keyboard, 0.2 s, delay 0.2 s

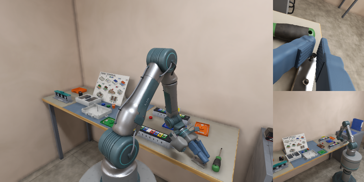R 334 551 584, 51 46 -73, -76 -17 -63, 8. Base. Camera 597, 0 32 95, 100 0 0

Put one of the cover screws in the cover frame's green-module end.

> a9 r18 w15 e2 l1
